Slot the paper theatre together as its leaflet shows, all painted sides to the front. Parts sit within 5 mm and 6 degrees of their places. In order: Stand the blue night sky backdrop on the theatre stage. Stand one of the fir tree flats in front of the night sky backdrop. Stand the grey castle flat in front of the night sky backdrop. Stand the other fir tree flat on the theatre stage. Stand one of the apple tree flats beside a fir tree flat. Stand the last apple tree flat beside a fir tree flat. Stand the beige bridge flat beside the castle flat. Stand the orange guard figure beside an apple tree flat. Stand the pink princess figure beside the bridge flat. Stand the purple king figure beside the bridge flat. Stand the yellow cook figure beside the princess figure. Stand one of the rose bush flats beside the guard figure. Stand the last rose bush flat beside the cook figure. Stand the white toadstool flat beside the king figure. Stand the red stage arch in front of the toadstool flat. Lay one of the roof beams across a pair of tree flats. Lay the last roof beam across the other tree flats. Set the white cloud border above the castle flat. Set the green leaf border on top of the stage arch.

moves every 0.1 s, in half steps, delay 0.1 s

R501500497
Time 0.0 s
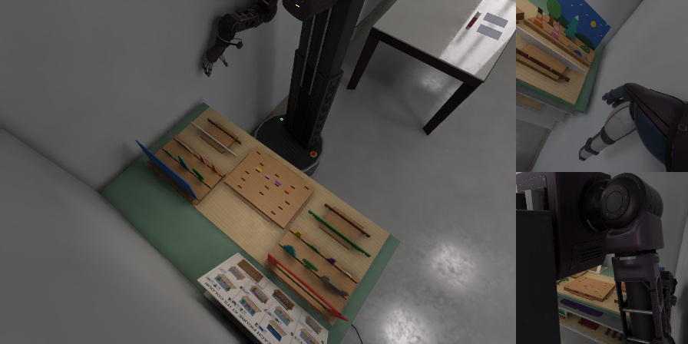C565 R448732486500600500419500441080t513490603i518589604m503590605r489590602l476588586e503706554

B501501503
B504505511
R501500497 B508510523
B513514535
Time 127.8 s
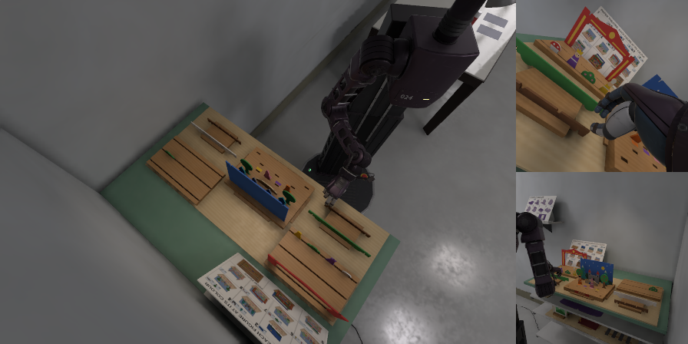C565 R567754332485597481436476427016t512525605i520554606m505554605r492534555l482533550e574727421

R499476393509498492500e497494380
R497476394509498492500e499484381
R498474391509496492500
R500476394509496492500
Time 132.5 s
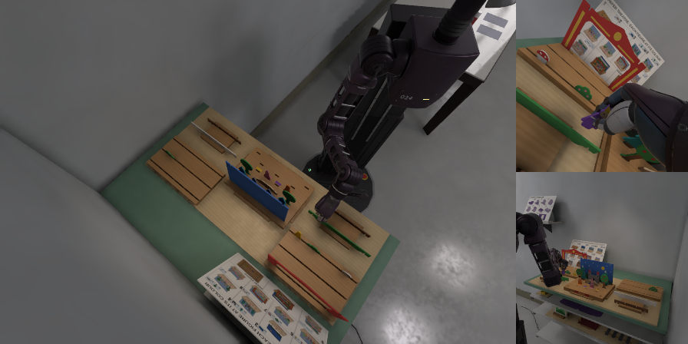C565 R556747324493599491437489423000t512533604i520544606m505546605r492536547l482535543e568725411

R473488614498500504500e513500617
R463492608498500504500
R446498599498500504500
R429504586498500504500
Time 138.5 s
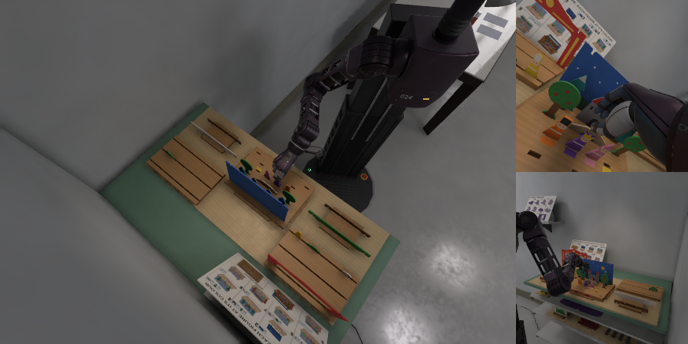C565 R520736352483597480433474430015t512525605i520553606m505553605r492534554l482533549e552716439

R540478425509496495500l500500501
R527488450505496497500
R517494470502496496500
R519490464501496497500e452476468
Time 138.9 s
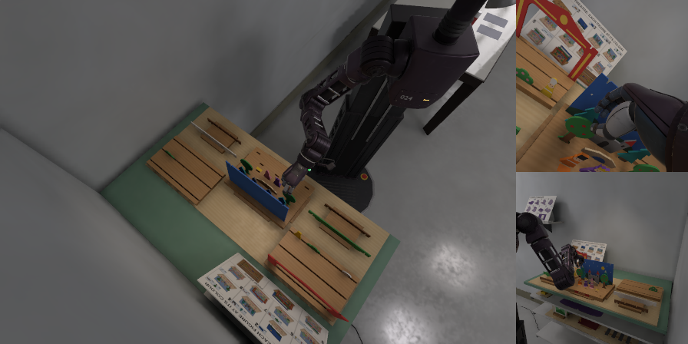C565 R527732339487598485434481428017t512524605i520554606m505554605r492534555l482533550e550718425

R522490462501496497500e375416474
R517498470505498497500e348380471
R511504475507498496500e379384461
R521506451508498493500e423410424
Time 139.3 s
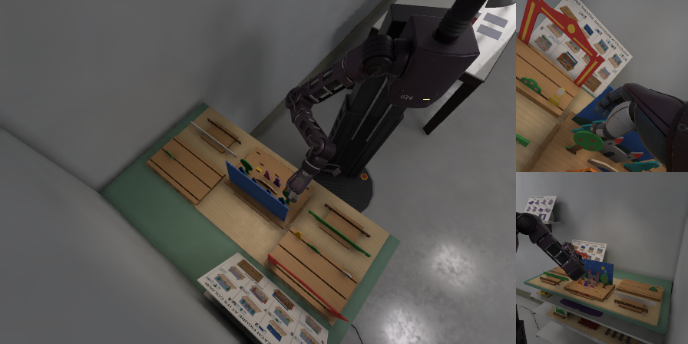C565 R530732332489599487435483426017t512524605i520554606m505554605r492534555l482533550e526700418

R535510420508496491500e462440393
R533520403511496491500e501478392
R525532406509496492500e529512410
R511542422506496494500
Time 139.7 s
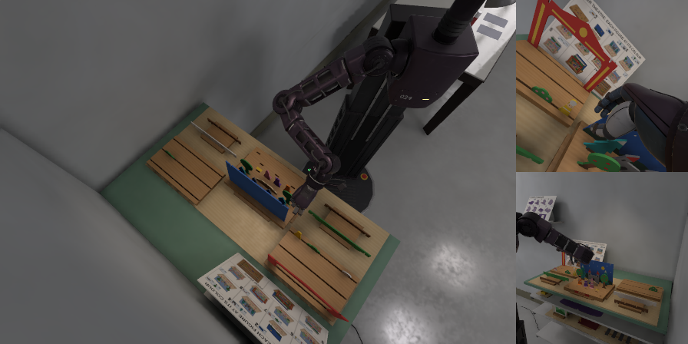C565 R535735317494600494436491424017t512524605i520554606m505554605r492534555l482533550e525695398

R499546441502496496500
R492540461r500499500
R491532475
R495518487
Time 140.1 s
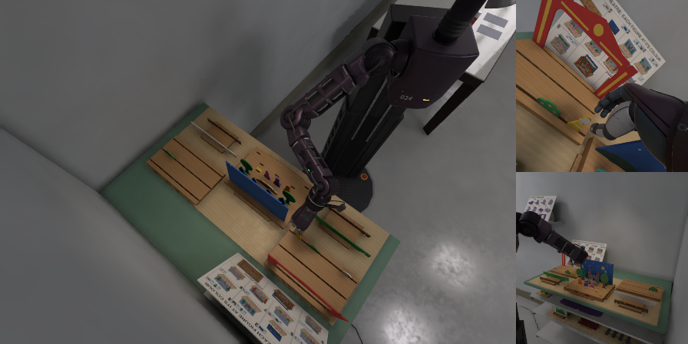C565 R535743306496600496437495423017t512524605i520554606m505554605r492534555l482533550e530698391

R500508496500500500500
hold
hold
hold
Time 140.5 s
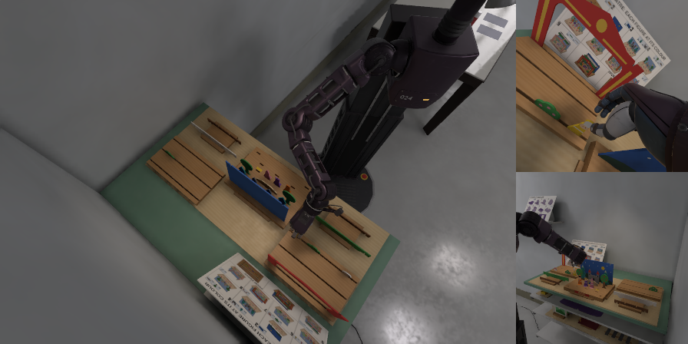C565 R534745305497600496437495422017t512524605i520554606m505554605r492533555l482533550e531698390

hold
hold
hold
R502498503
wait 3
R502514499
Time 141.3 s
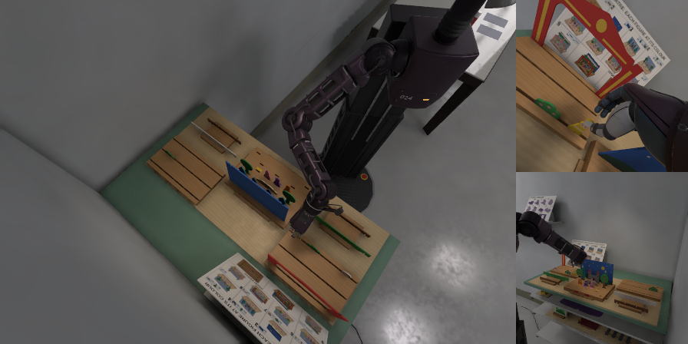C565 R534745305497600496437495422017t512524605i520554606m505554605r492533555l482533550e530698391

R502530499
R503544501
R503548501
R504550502
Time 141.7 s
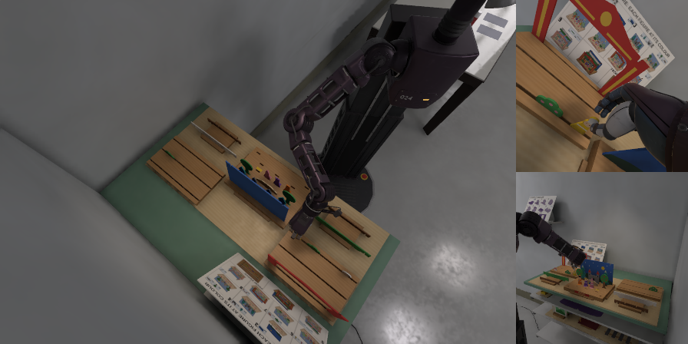C565 R534752305497600496437495423017t512524605i520554606m505554605r492533555l482533550e533701390

R504546502t501506500i500493499m500495500
R503536501
R503524501t500506500i500493500m500495500
Rt500505500i500495500m500495500
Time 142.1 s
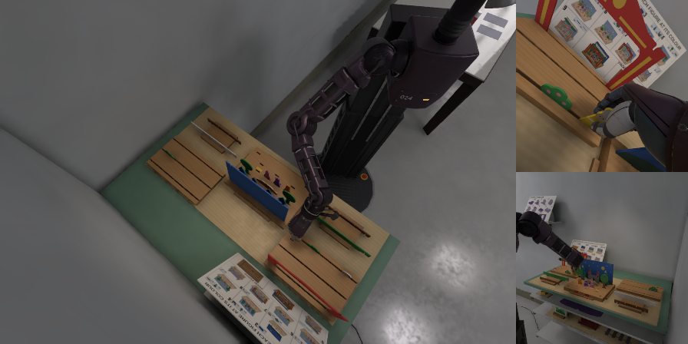C565 R534760305497600496437495422008t513529605i520549605m505550605r492533555l482533550e536704390

R501504502t500505500i500495500m500495500
Rt500505500i499495500m500495500
Rt500502499i499498499m500499499
Rt500507497i499496498m500498498
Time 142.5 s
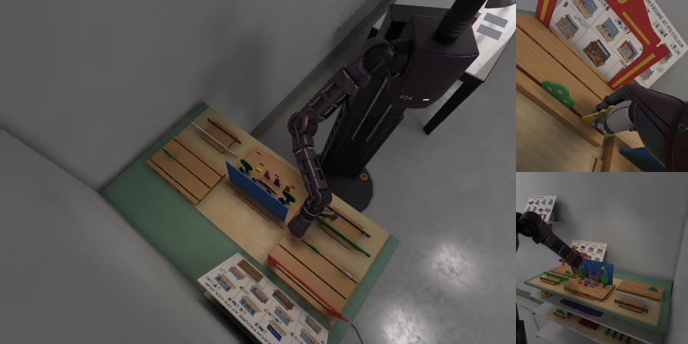C565 R534761305496600496437495422001t513532605i521545606m506546606r492533555l482533550e536704390

Rt501512495i498494497m499496497r500500498l500500498
Rt502515494i499495497l501500498
R503498501i499496498r500500497
Rt501513495i499496497l501500498
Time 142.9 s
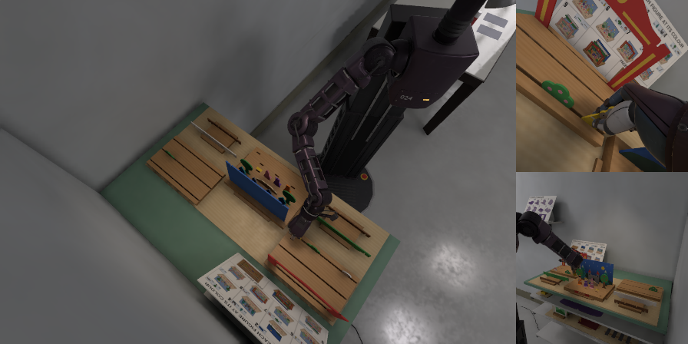C565 R534761305497600496437495423000t513532604i520544606m505545604r492533553l483533548e536704390

Rr500500498
hold
Ri498494497r500500498l500500498
Re518518508
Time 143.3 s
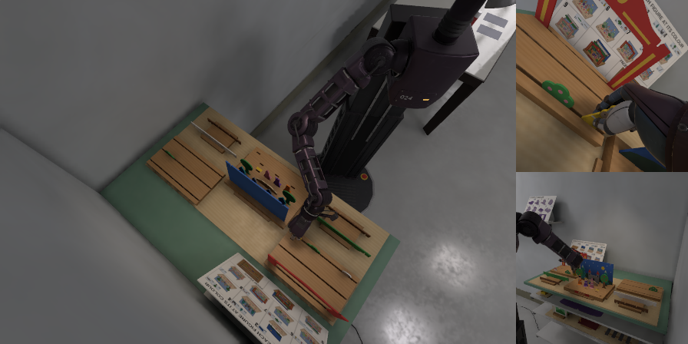C565 R534761305497600496437495423000t512533604i520545605m505546605r492533551l483533546e536704390

Rt501511496r500500498l500500498e535534513
R503500501e543540515
R503500501498500501500r499501498l500501499e545538511
Re549536509
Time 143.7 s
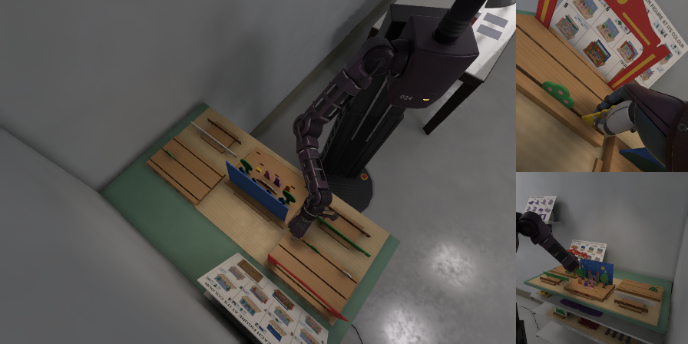C565 R534761305497600496437495422000t512533604i520545605m505546605r492533549l482533544e544711393

Re551532505
hold
R501500502r500501499l500501499e516510500
hold
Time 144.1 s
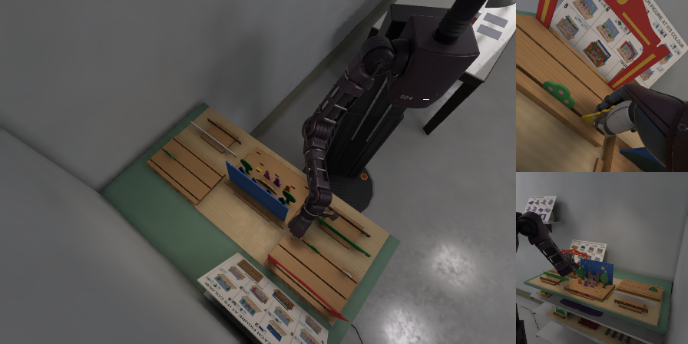C565 R534761305497600496437494422000t512533604i520545605m505546605r491534548l482534544e551715393

hold
hold
R503478501
R505456504
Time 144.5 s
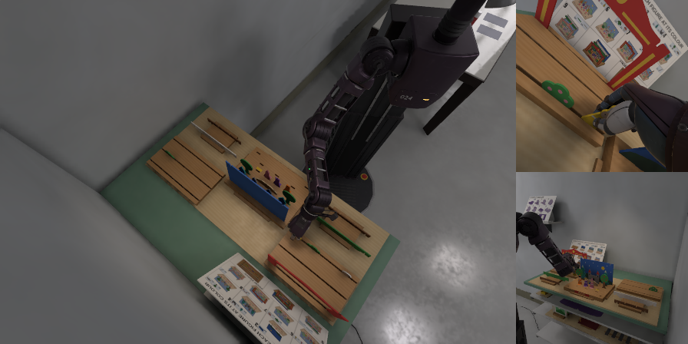C565 R534760305496600496437494422000t512533604i520545605m505546605r492535548l482535543e551716394

R507436521
R513434543
R523448572499500503500
R531470595
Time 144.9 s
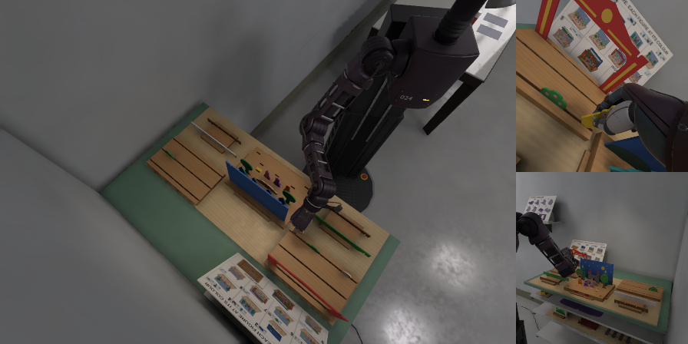C565 R536748313496600495437493423000t512533604i520545605m505546605r492535548l482535543e547716401

R534482609498500501500
R535486611497500502500
R535488611
R535490611499500503500e523500609
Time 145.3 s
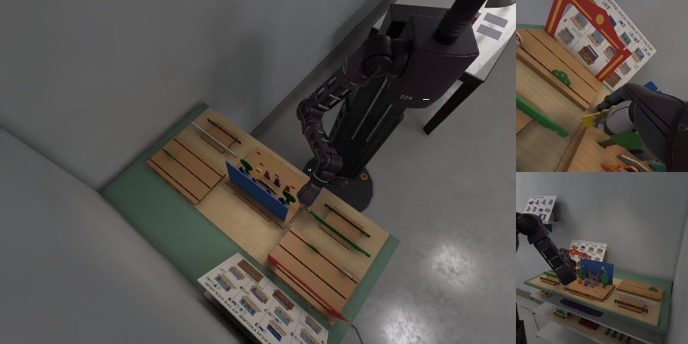C565 R543745334494600492437491423000t512533604i520545605m505546605r492535548l482535543e547717421

R527490613499500503500e526492614
R515492611498500504500e517476619
R486498605498502504500e496454619
R457504595498500504500
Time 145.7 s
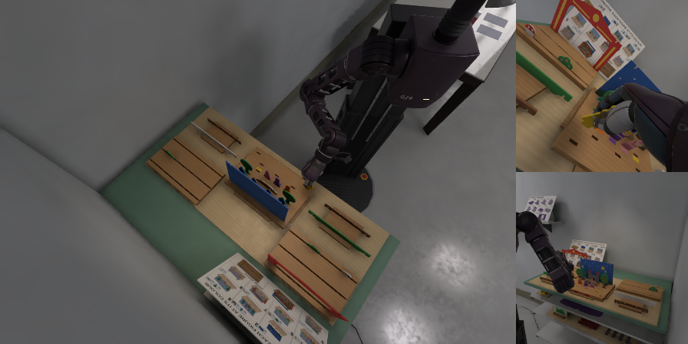C565 R545743356492599490437488423000t512533604i520545605m505546605r492535548l482535543e550713445

R429508577498500504500
R411512557498500504500
R399514545497502502500
R396514540497500502500e466436538
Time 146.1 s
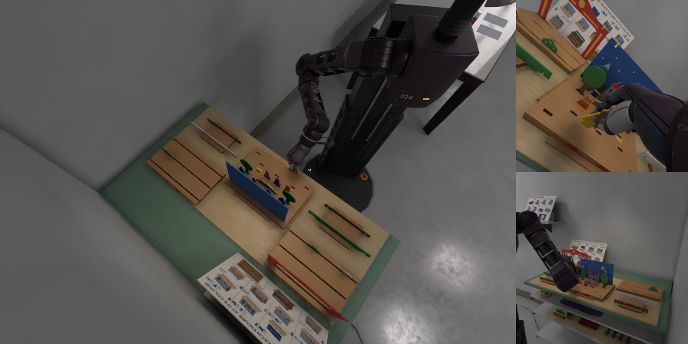C565 R528745370491599488438485423000t512533604i520545605m505546605r492535548l482535543e545699460

R397514538498500504500e466442526
R400516534498500504500e469452515
R414516526498502504500e475466505
R427516518e477476497
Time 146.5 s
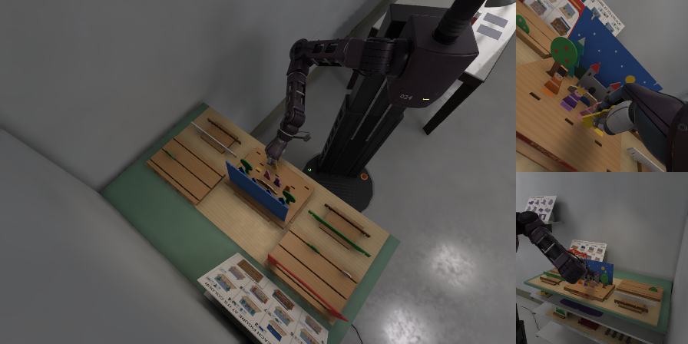C565 R508749377489598486438483424000t512533604i520545605m505546605r492535548l482535543e538689464

R443516509499500503500
R454518501499500503500
R468518493
R477516488
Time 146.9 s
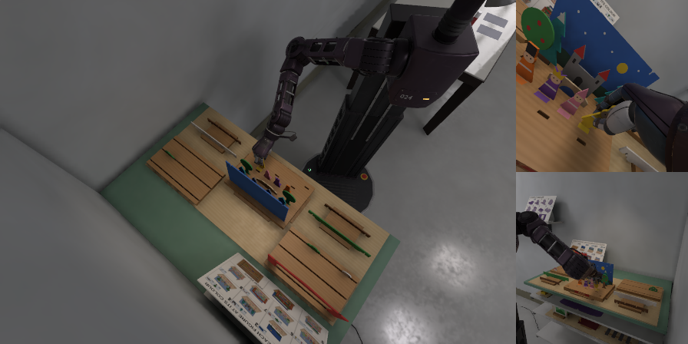C565 R498752378488598485438481424000t512533604i520545605m505546605r492535548l482535543e535687461

R488510491
R497504495
hold
Rt500510496i499493497r500501499
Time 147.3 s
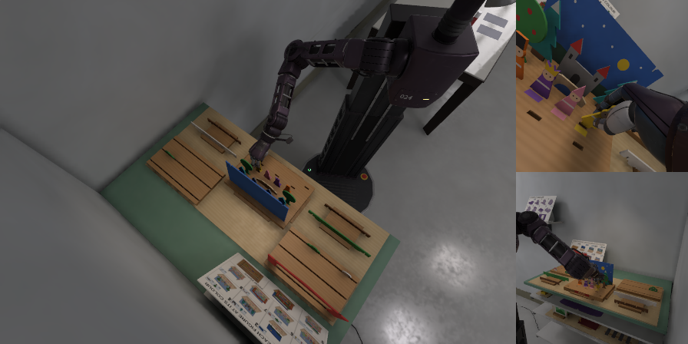C565 R496754377488598485438481424000t512533604i520545605m505546605r492535548l482535543e534688460

hold
hold
hold
R502500496
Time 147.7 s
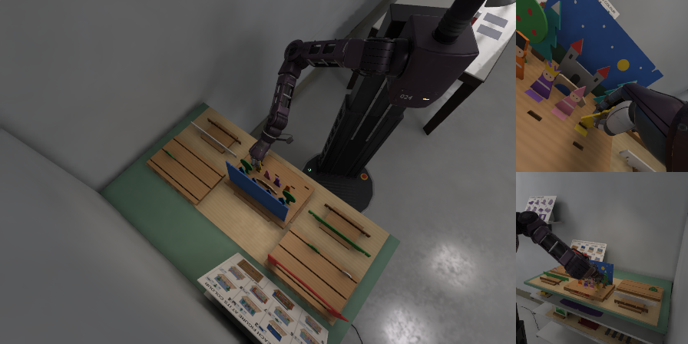C565 R496754377488598485438481424000t511533604i520544605m505546605r492536547l482535543e534688460

hold
hold
R501500497
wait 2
R502502496502508503500t502511497i499494498m500495498
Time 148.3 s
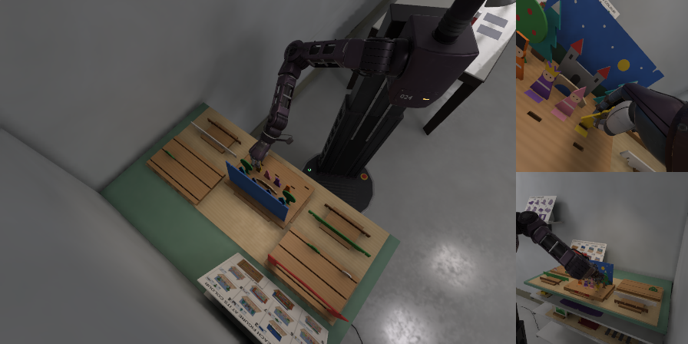C565 R496754376488598485438481424000t511533604i520544605m505546605r492536547l482535543e534688459

R504504495506514506500
R504504495507516508500
R502504496507514508500
R502504496503510505500
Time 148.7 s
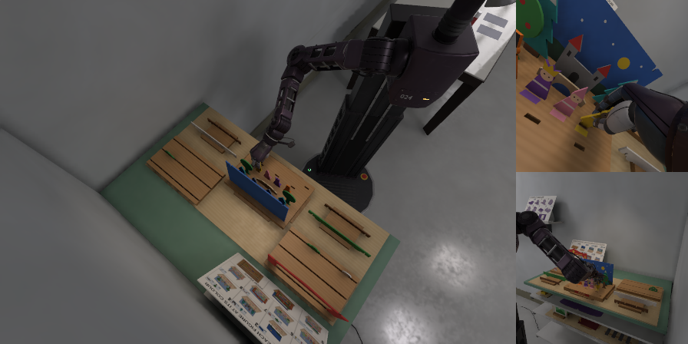C565 R496755376482598490432481430000t512533604i521544605m505546605r492536547l482535543e538695458

hold
hold
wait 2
R503498501
R504498502500502500500
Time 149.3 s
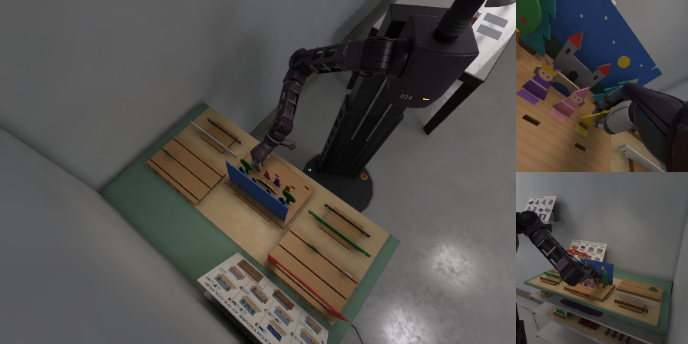C565 R496755376481598491430480431000t512533604i521544605m505546605r492536547l482535543e539696458

hold
hold
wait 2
R501502497
R501504497
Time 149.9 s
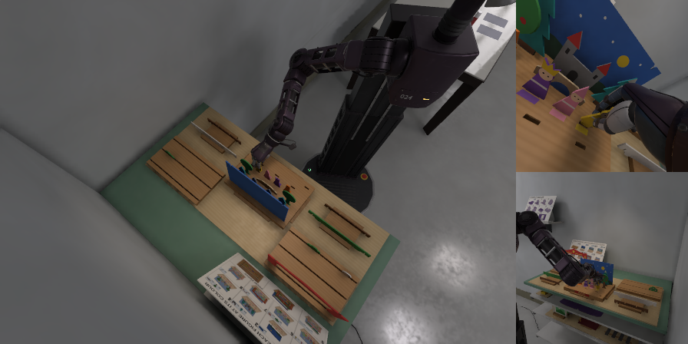C565 R496755376481598491430480432000t512533604i521544605m505546605r492536547l482535543e539696458

R502506496
R502506496498500501500
R501506497495500503500t503511496
R499506498494500506500
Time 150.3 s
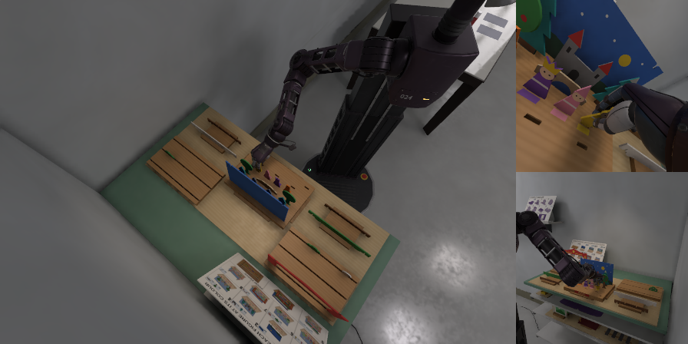C565 R496756376481598490430480432000t512533604i521544605m505546605r492536547l482535543e541698458

R499506498492500507500
R500506496492500507500
R502508495492500507500
R502508496
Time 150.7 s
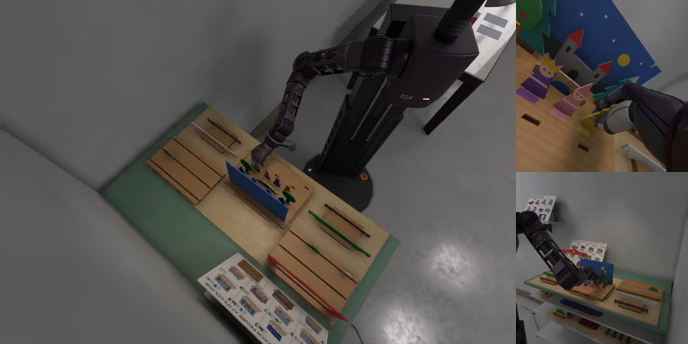C565 R496757375477596485431473433000t513533604i521544605m505547605r492536547l482535543e545701458

R502508499497500502500
R501506497
R501504497
hold
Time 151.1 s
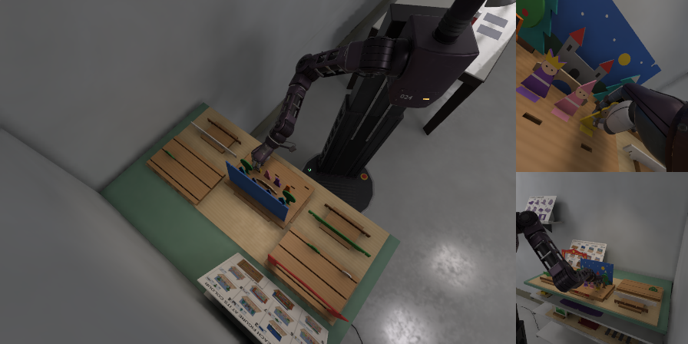C565 R495759375476596483431471433000t512533604i521544605m505547605r492536547l482535543e546703458

hold
hold
R502498499t501505499i499497499m500497499
R502496499t500499500i500499500m500499500
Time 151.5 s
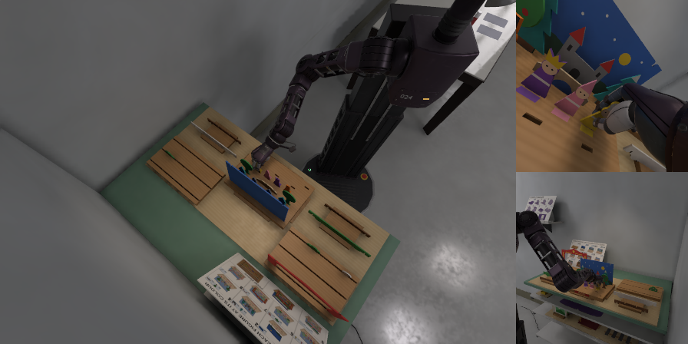C565 R495759375476596483431471433000t512533604i521545605m505547605r492536547l482535543e547703458

R502496499t500498500i500502500m500502500
R504498500t500496500i500504500m500504500
R504496500t500495499i501507499m500506499r500500501l500500501
R505492502t500496500i499506500m500504500r500499505l501498502
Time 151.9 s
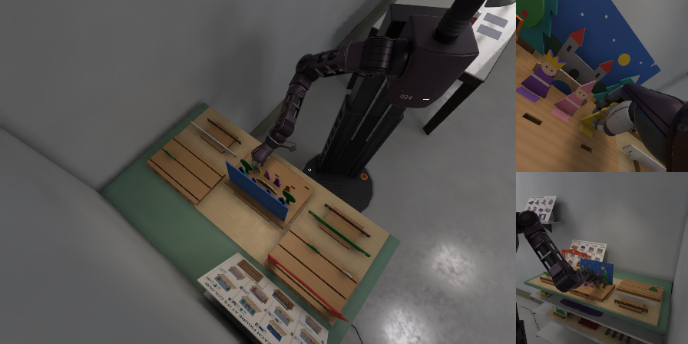C565 R496758375476595483431471434008t512529604i521548605m505551605r492536547l482535543e547702458

R503476501m500501500r500499504l500498504
R502456499i499501500l500499503
R501434497r500498503l500500502e469460518
R503418494502500499500l500500501
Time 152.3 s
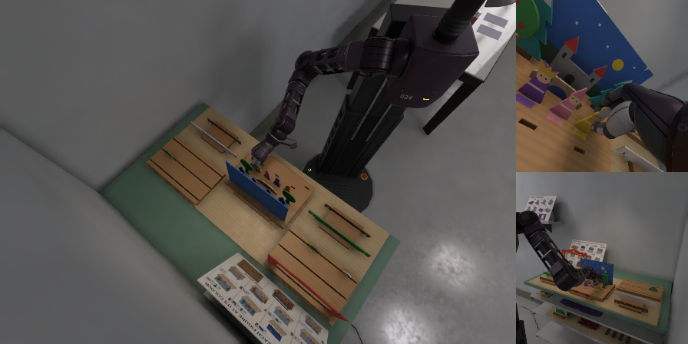C565 R496750376476595483431471434012t512527605i520552605m505552605r492534552l482533547e544698461

R514418480r500499503l500500501
R531426462503498498500t501498500i500502501m500503500l500500501
R550448437504498495500l501500501
R562470419503496494500m500502500r500501501l501500501
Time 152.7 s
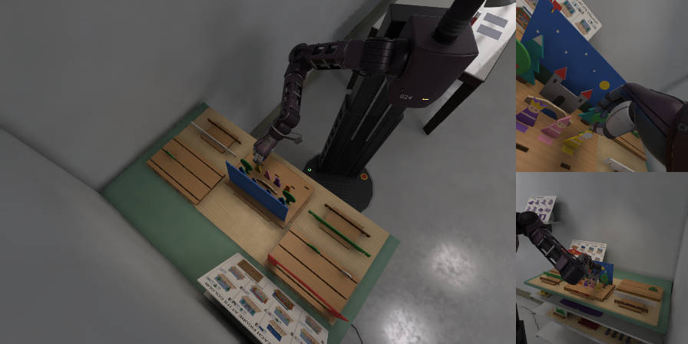C565 R501736369477596485431473432015t513525605i520553606m505554605r492533554l482533548e537693458

R566484410503496494500t500499500l500500501e466526420
R568486409506496494500l500500502
R568486409506496494500
R568488413505496493500
